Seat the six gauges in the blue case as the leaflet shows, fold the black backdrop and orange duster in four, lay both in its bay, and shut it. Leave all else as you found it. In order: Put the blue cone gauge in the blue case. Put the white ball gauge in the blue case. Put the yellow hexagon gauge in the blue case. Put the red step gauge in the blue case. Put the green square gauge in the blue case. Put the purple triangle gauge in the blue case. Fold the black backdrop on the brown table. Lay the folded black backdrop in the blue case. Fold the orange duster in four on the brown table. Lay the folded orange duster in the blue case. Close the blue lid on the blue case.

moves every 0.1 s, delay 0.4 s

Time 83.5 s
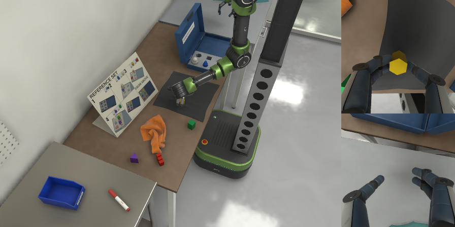C552 R597807731476597495404477515060t500461645i512538646m488538646e608741652 L512823534499598520534481592028t500523644i512478646m488478646e584742533

L508500534502534510500
L509499533502534511500
L509499532502534511500
L510498531501534511500
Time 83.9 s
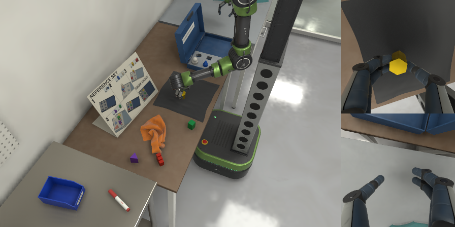C552 R597807731476597495404477515060t500461645i512538646m488538646e608741652 L515823547496597524570486570028t500523644i512478646m488478646e585742529

L510498530501534511500
L510497530501534511500
L511496529501534511500
L512495529501534511500
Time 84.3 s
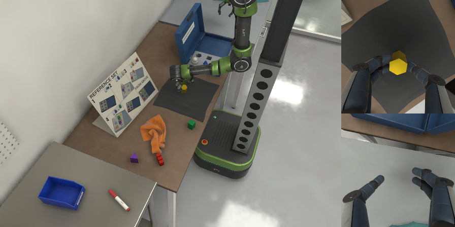C552 R597807731476597495404477515060t500461645i512538646m488538646e608741652 L517824559494596527594496535028t500523644i512478646m488478646e585742526

L513494529501534511500
L514492529501534511500
L514491528501534511500
L515490528501534511500
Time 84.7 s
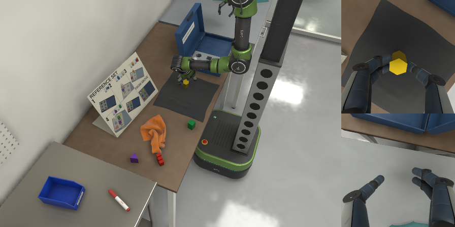C552 R597807731476597495404477515060t500461645i512538646m488538646e608741652 L521823570493595530599509495028t500523644i512478646m488478646e583742522

L515489529501534511500
L516487529501534510500
L516486529500533510500
L516485530500533511500
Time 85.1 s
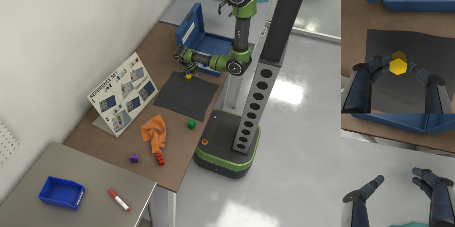C552 R597807731476597495404477515060t500461645i512538646m488538646e608741652 L525820580493594533587522456028t500523644i512478646m488478646e581742520

L516485531500534511500t500481493i500517493m500518494
L516485531500534511500
L516484531499534510500
L516485531498534510500
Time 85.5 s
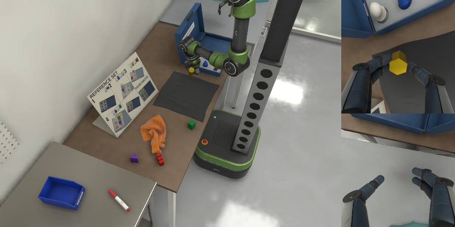C552 R597807731476597495404477515060t500461645i512538646m488538646e608741652 L530816591495593536559531425028t500523644i512478646m488478646e577743519

L515486531498534510500
L514488532497534510500
L513489532497534510500
L512491532496534510500
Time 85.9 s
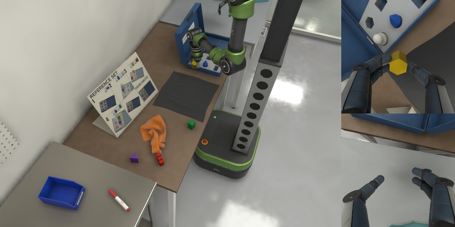C552 R597807731476597495404477515060t500461645i512538646m488538646e608741652 L536811602498593536519536409028t500523644i512479646m488478646e572743523

L512493531495534509500
L510496531494534509500
L508498532494534509500
L507501532493533508500
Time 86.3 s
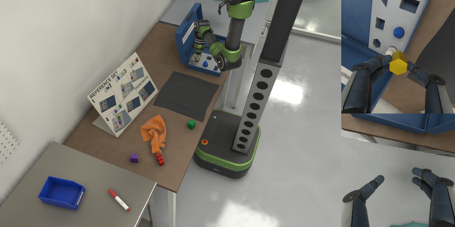C552 R597807731476597495404477515060t500461645i512538646m488538646e608741652 L540807614501595533477532408028t500523644i512479646m488478646e569743530

L505504531492533507500
L504507530492533506500
L503509530491534506500
L501510529491534505500
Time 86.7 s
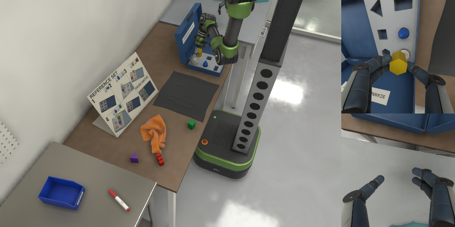C552 R597807731476597495404477515060t500461645i512538646m488538646e608741652 L543806624502597526443522421028t500523644i512479646m488478646e568743538

L501512528490533504500
L500515524491528503500
L500517519493522502500
L500520511496514501500
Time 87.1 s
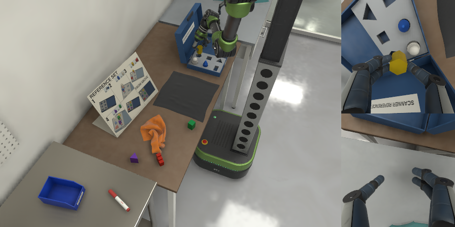C552 R597807731476597495404477515060t500461645i512538646m488538646e608741652 L545809636503599513412509453028t500523644i512479646m488478646e567740553

L500520504
L501514500
hold
L501501499
